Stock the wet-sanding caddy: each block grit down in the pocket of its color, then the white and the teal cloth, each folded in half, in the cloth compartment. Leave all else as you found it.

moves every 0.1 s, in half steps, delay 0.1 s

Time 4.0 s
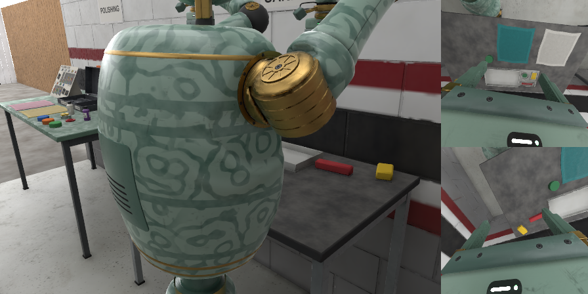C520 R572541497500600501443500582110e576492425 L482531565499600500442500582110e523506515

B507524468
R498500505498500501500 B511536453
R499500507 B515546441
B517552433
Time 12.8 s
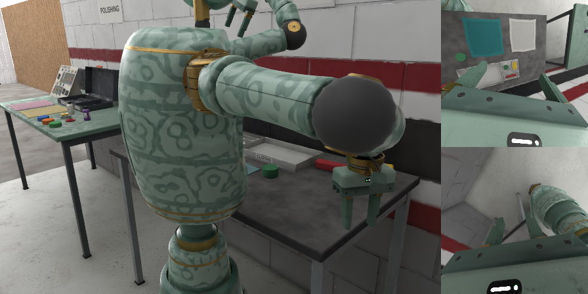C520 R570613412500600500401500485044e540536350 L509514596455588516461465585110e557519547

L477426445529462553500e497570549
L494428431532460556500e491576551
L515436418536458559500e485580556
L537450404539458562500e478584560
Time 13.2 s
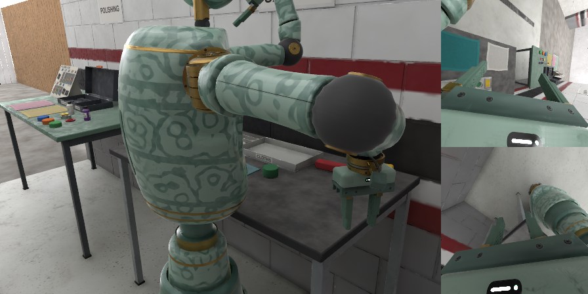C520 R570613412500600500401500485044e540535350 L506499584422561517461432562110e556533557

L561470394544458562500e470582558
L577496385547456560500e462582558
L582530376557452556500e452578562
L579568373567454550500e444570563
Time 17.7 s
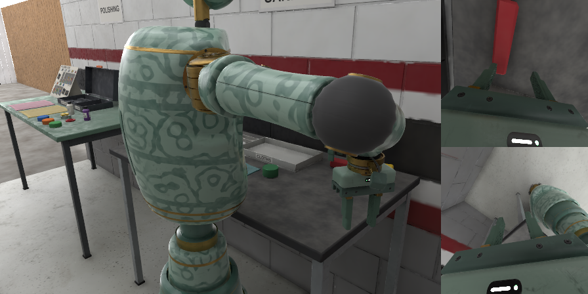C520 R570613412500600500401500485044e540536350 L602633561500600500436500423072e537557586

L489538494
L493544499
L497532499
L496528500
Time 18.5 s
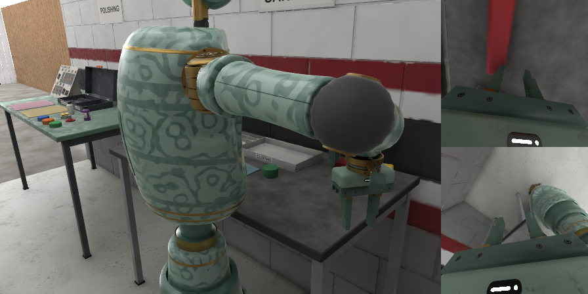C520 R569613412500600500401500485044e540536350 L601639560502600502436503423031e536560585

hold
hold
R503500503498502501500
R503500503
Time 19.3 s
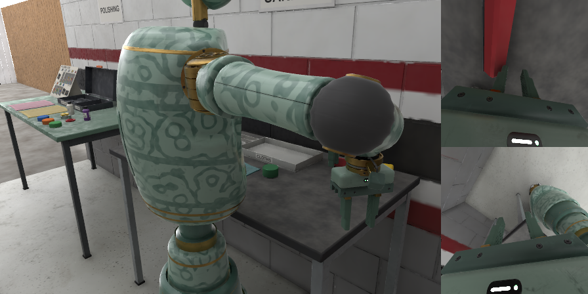C520 R569613411500600500401500486044e540536350 L600640558500600500436501423028e537561584

L505522511498502501540
R506500504 L506524515500502500537
hold
L496522500
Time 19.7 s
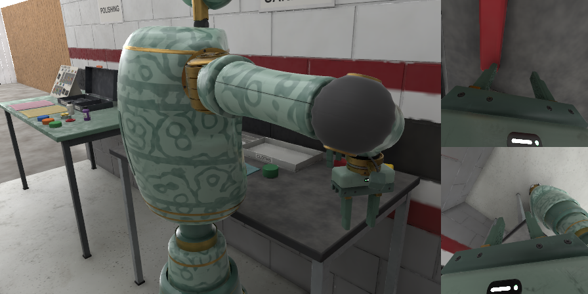C520 R569613412500600500401500486044e540536350 L601639560502600502436503423071e537560585

L496514500
L496500500
L496486500
L496474500
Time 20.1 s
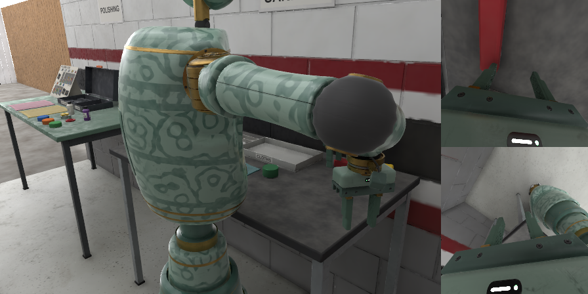C520 R570613412500600500401500486044e540536350 L601639560501600501436502423072e537560585

L497470497
L497478499
hold
L500498500
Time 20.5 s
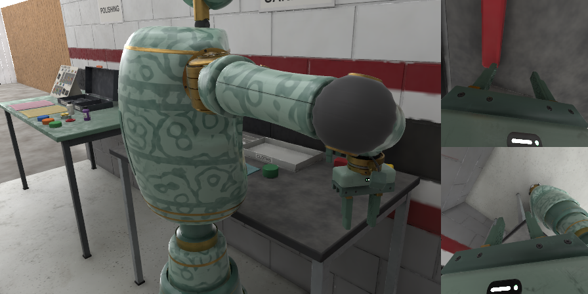C520 R570613412500600500401500486044e540536350 L600634560500600500436500423072e536558587

hold
hold
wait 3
L513500501
L529500503500498500500
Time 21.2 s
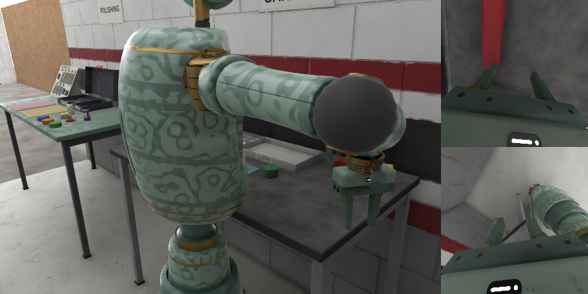C520 R570613412500600500401500486044e540536350 L601634560500600500436500423072e536558587

L547500504
L555500503
L562500504499498498500
L561500505
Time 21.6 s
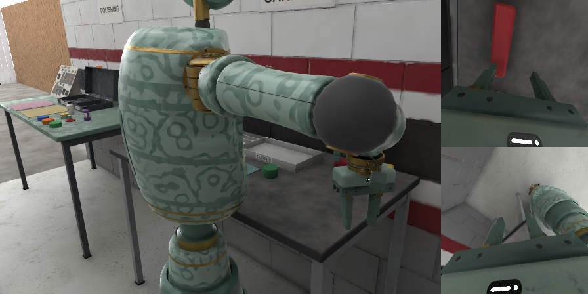C520 R570613412500600500401500486044e540536350 L609634560500600500436499423072e542558579

L552500504502498499500
L538500501
L522500501
hold
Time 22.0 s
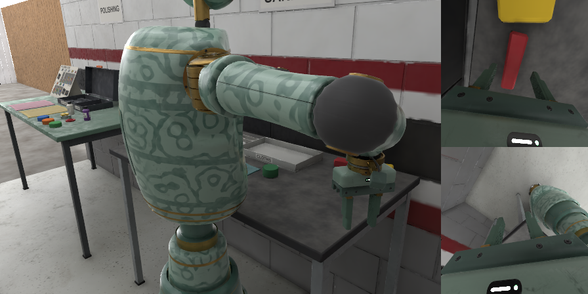C520 R570613412500600500401500486044e540536350 L620634561500600500437499422072e551558563

hold
hold
hold
L496510502
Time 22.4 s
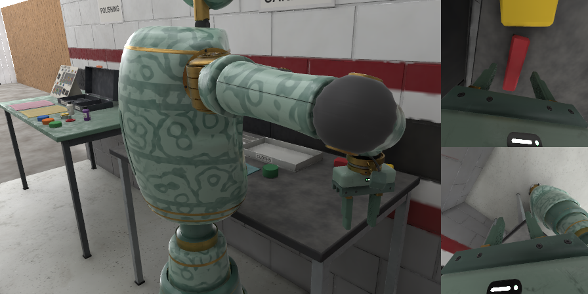C520 R570613412500600500401500486044e540536350 L621634561500600500437500422072e552558560

L495522504
L493534505
L495536504
L495528504e507512456
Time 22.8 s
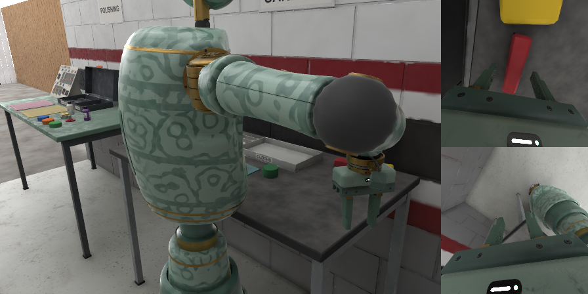C520 R570613412500600500401500486044e540536350 L620638562500600500437500422072e552560558

L498514501e506504463
Le503500481
hold
hold
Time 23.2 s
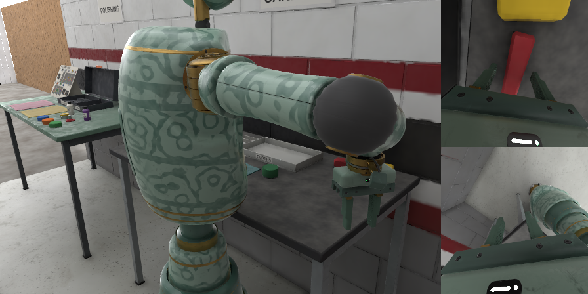C520 R570613412500600500401500486044e540536350 L620643562500600500437500422072e553562550

L497500499500500500460
L497500499500500500460
L498500501500500500460
L498498501500500500488
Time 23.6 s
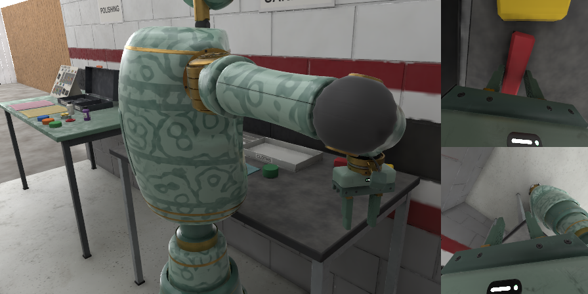C520 R570613412500600500401500486044e540536350 L620643562500600500437500422035e553562551

hold
hold
L500498500499500498495
Le500498496
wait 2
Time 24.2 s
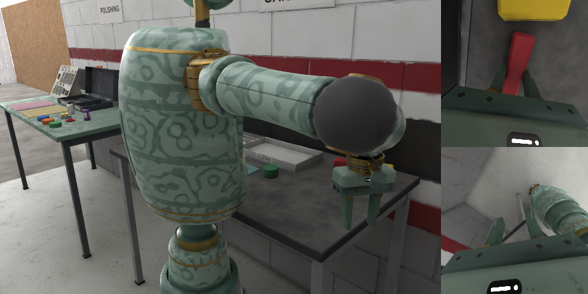C520 R570613412500600500401500486044e540536350 L620642562500600500437500422034e553562551

hold
L502482499e493488551
L500462500
L497438503
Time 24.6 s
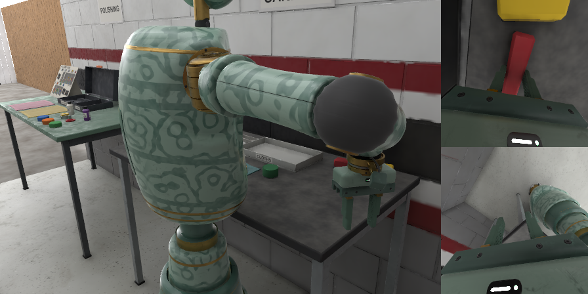C520 R570613412500600500401500486044e540536350 L620642562500600500437500422034e553561553

L490428507
L467436525
L442456548499502503500
L424478567499504503500
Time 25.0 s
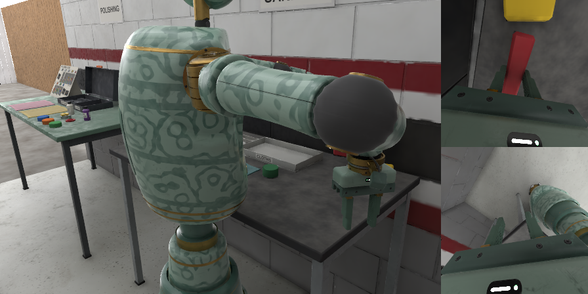C520 R570613412500600500401500486044e540535350 L618629564501600500437501422034e548552572

L417492575
L412500574500504500500
L410500575
L413500576500504500500
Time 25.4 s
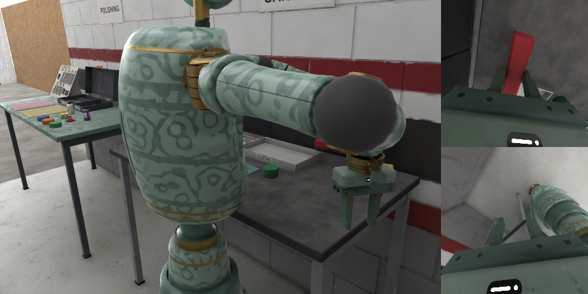C520 R570613412500600500401500486044e540536350 L601626579501600500435500424034e533548593

L412502579
L413502576499504503500
L415500575499504503500
L413500576501504502500
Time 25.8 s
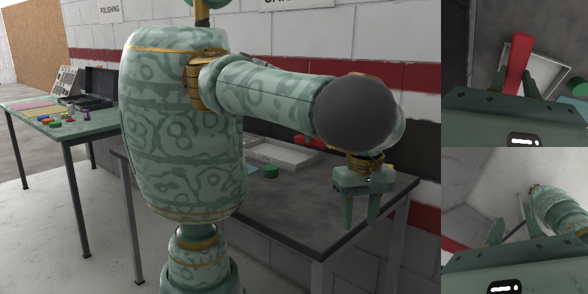C520 R570613412500600500401500486044e540536350 L584627594501600500433500425034e516546605

L413500576
L415500575500504500500
L417500575
L416500573500504500500
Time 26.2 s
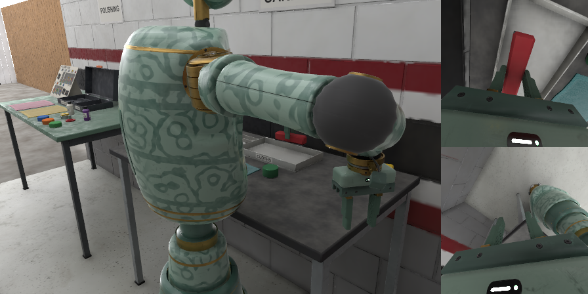C520 R570613412500600500401500486044e540536350 L566627610500600500431500427034e499543612

L414500574
L415498575500502500500
L413498576501504502500
L415500575
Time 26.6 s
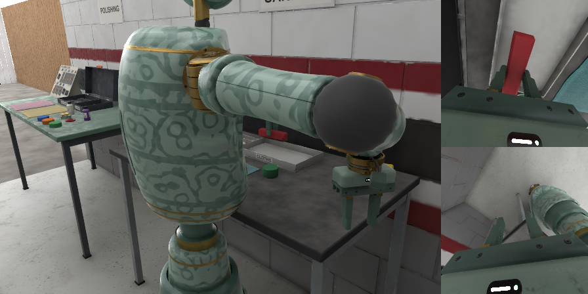C520 R570613412500600500401500486044e540536350 L549627625501600499430500429034e483540614

L417500575502504499500
L415500575
L416500573500504500500
L428502561501502502500
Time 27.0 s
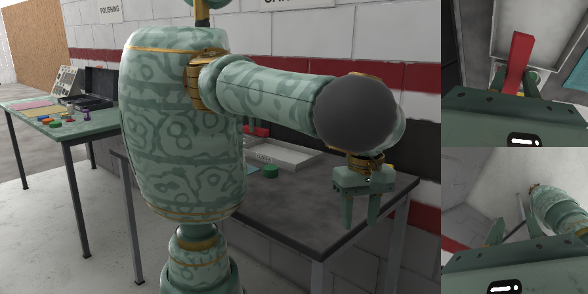C520 R570613412500600500401500486044e540536350 L531627641501600500428500431034e473537614

L443502550
L457502538
L469502529
L482500514
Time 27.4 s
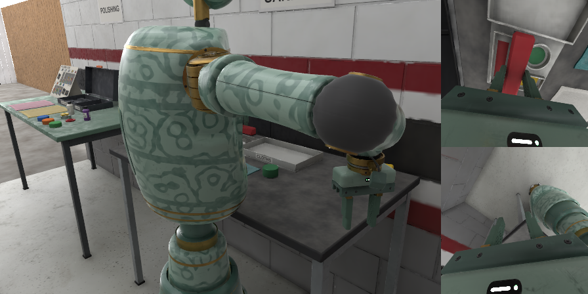C520 R570613412500600500401500486044e540536350 L518628652500600500427500431034e469536613

L493498505
hold
hold
hold
hold
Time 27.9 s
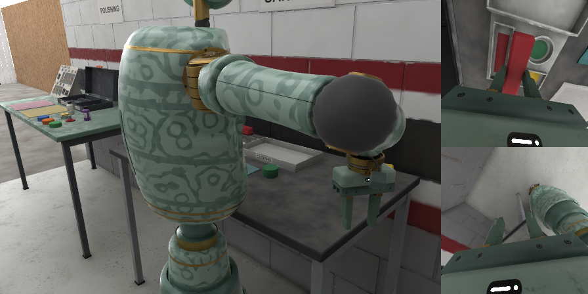C520 R570613412500600500401500486044e540535350 L516628654500600500427500431034e469536613

hold
L507500506503502503500
L516502513507502506500
L526506520510502509500
L528508525514502512500
L522516521511502511500
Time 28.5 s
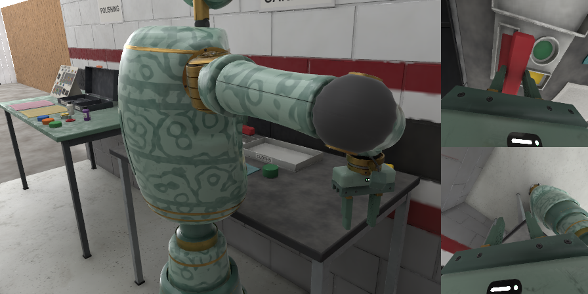C520 R570613412500600500401500486044e540535350 L519629657496600504427500432034e473538614

L516522513507500506500
L510524509
L507520506
L505516507
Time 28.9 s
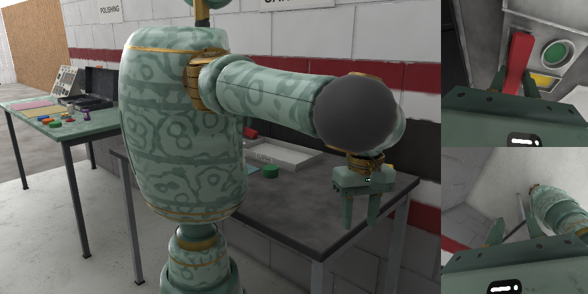C520 R570613412500600500401500486044e540535350 L523634660491599509426500433034e480542614

L506514504
L511514500
L511514495501500497500
L504512494493500494500
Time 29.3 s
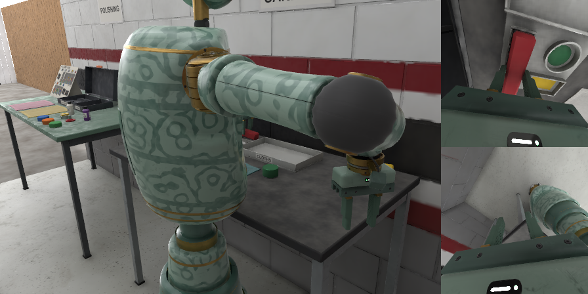C520 R570613412500600500401500486044e540536350 L524637661491599509426500433035e483544614

L499516494486500488500
L498518496486502488500
L497518499489502489500
L500510500492502492500
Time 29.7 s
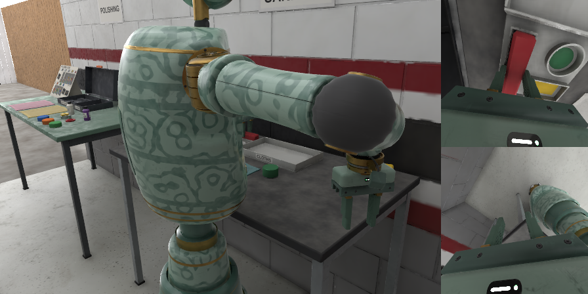C520 R570613412500600500401500486044e540536350 L524640661497600503426500432034e484545614

hold
hold
hold
L500506500499502498515
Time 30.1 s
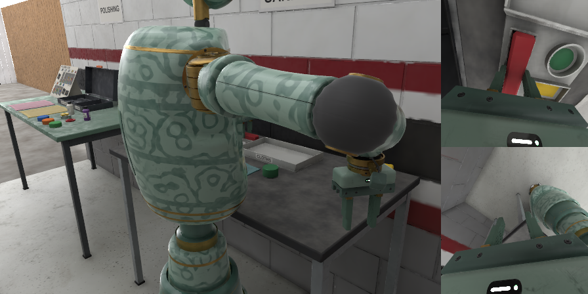C520 R570613411500600500401500486044e540536350 L524641660499600500426499432035e486547613

hold
L498502501
hold
L499494498
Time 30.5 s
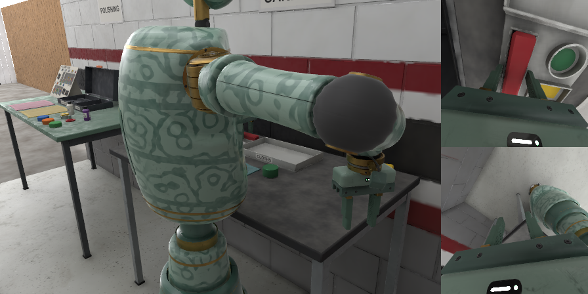C520 R570613412500600500401500486044e540536350 L524642661500600499426499433050e486547613

L500480500
L499462498499500498494
L501442491499498498500
L503434477500492500500
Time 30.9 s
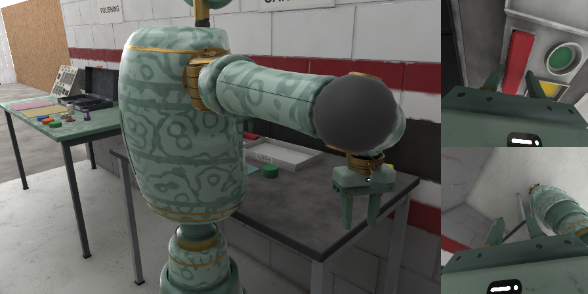C520 R570613412500600500401500486044e540535350 L524638661501600499426500433048e483545614

L510446452498468501500
L517464428498442501500
L521478411497428499500
L524484403497426499500
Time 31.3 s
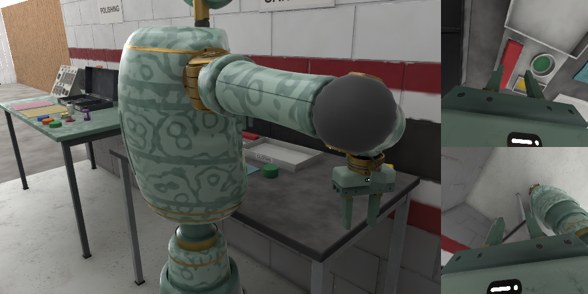C520 R570613412500600500401500486044e540535350 L526627652500600500442500419044e473538614

L524486398497426499500
Re498500501 L524488398498426501500e484500498
L524488398498426501500
L526486398497424499500
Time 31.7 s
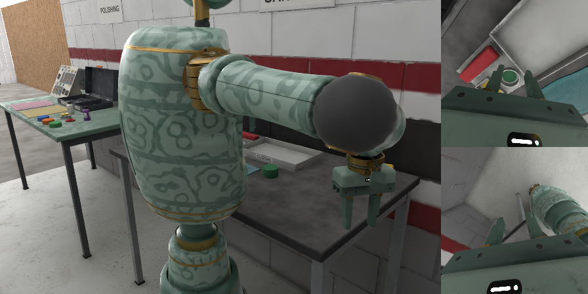C520 R570613412500600500401500486044e540536350 L530624631501600500490501400044e468535613

L524488398496424500500
L526486398496424500500
L524486398498426501500
L524486398498426501500
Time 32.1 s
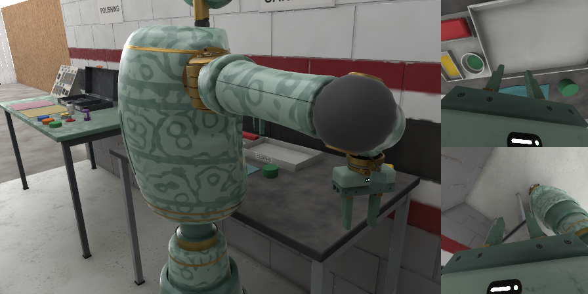C520 R570613412500600500401500486044e540536350 L536621610501600500543500410044e469536614

L523488401498426501500
L524488398497424499500
L524486398497426499500
L524486398496426502500
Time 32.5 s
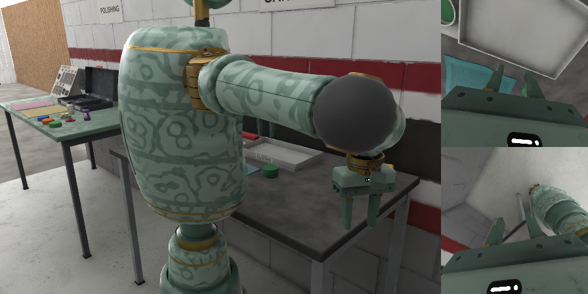C520 R570613412500600500401500486044e540536350 L541618589501600501583500444044e477538614

L524488398496426502500
L524488403498428501500
L519488416498438501500e571516487
L515490437498454501500e554508490
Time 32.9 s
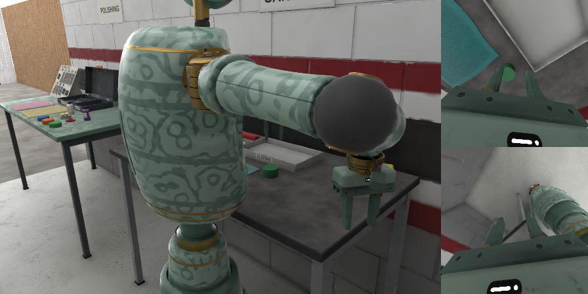C520 R570613412500600500401500486044e540536350 L546615569500600500600500492044e491542613

L507494466499474498500
hold
L498500501500498500500
L498500501
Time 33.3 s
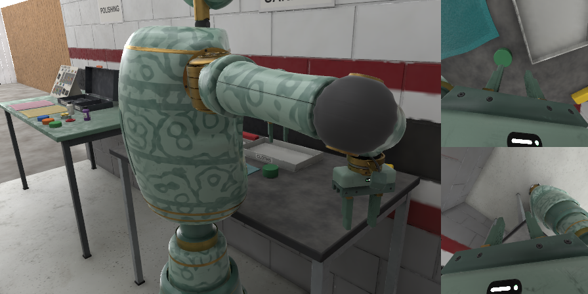C520 R570613412500600500401500486044e540536350 L548614560501600500599499514044e498544612

hold
hold
B500500505
B500500513
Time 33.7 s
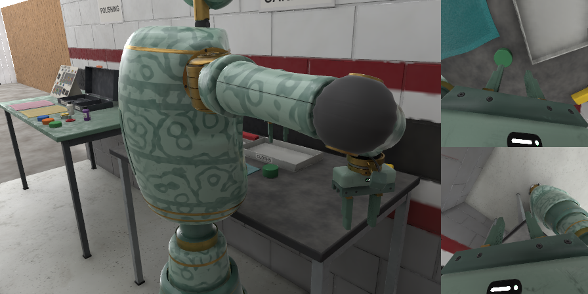C520 R570613412500600500401500486044e540536350 L548614560500600500599500515044e499544612

B500500523
B500500533
B500500543
B500500551
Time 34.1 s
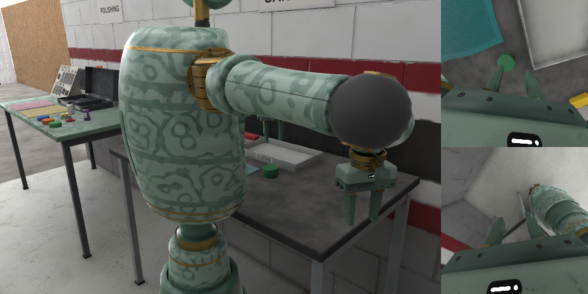C520 R573613417500600500402500480044e547536354 L543614564500600500598500520044e490544613

B500500559
B500500566
B500500572
B500500576
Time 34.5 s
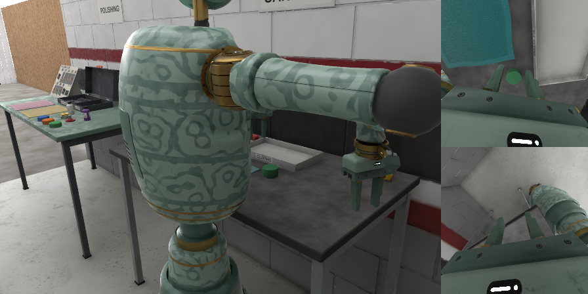C520 R581613434500600500407500464044e566536367 L527614574500600500593500536044e467544613

B500500580
B500500582
B500500585
B500500584
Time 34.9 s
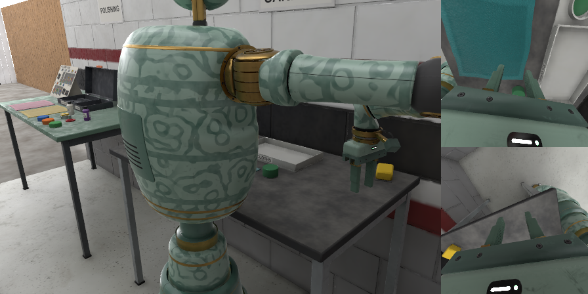C520 R588613459500600500417500444044e588536391 L503614583500600500582500557044e436544607

B500500585
B500500584
B500500581
B500500576
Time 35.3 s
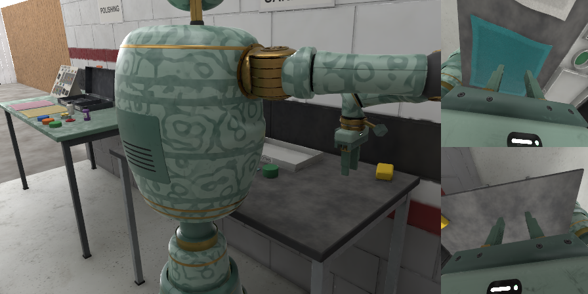C520 R588613486500600500433500426044e605536420 L476614586500600500566500575044e405544594

B500500570
B500500563
B500500558
B500500550
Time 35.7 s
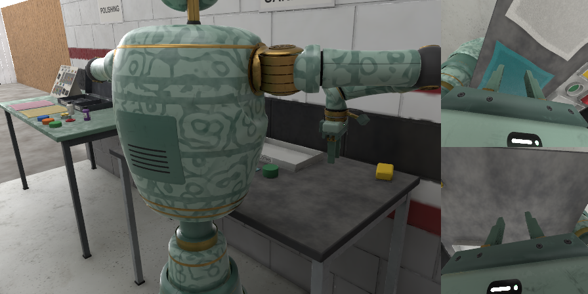C520 R584613509500600500450500413044e614536448 L453614583500600500550500587044e382544576

B500500540
B500500531
B500500521
B500500512
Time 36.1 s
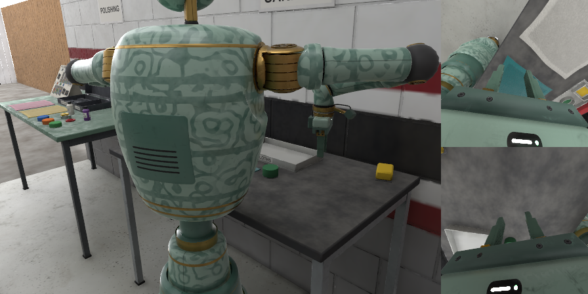C520 R578613522500600500461500408044e616536465 L440614579500600500539500592044e370544564

hold
hold
hold
R519504505500516500540
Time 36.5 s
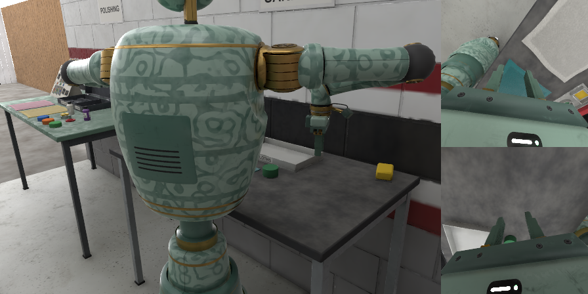C520 R577613524500600500463500407044e616536468 L438614579500600500537500593044e369544561

R540510513500536500540
R566516522500554500529
R581520526500566500500
R586520529500572500500
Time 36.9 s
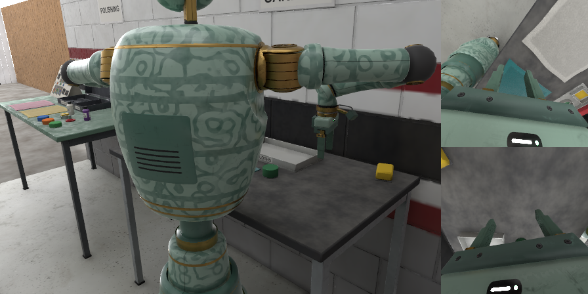C520 R585615526500600499443500418090e616537466 L438614579500600500537500593044e369544562

R588520528502576499500
R589520530502576499500
R586522529502574499500e499504518
R587522530502574499500
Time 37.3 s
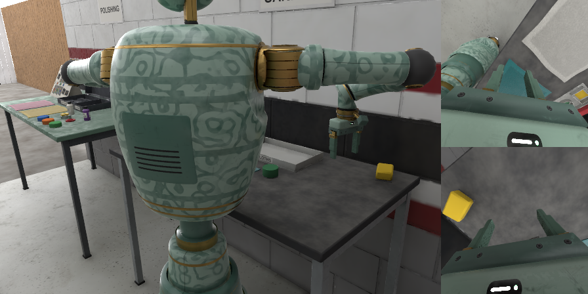C520 R603620532500600499409500458090e616539467 L438614579500600500537500593044e369544562

R589522530502574499500
R586522529500574500500
R584522529500572500500
R579524527502560499500
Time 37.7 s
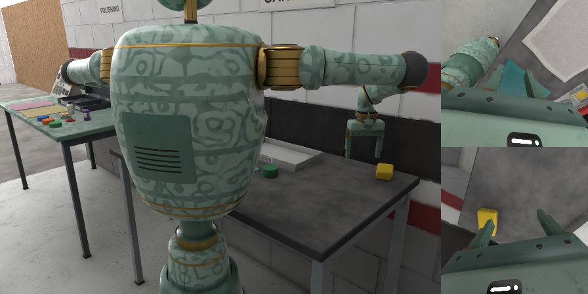C520 R622624538500600500401500510090e615541473 L438614579500600500537500593044e369543562

R571524524502546499500
R563526521502526499500
R554528519
R543526514
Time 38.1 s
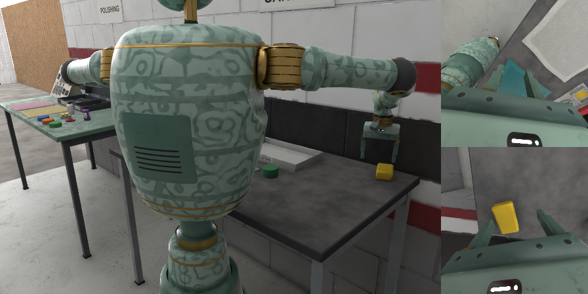C520 R637630543499600500410499544090e613546482 L438614579500600500537500593044e369543562

R533520512
R518512506
R505504502
hold
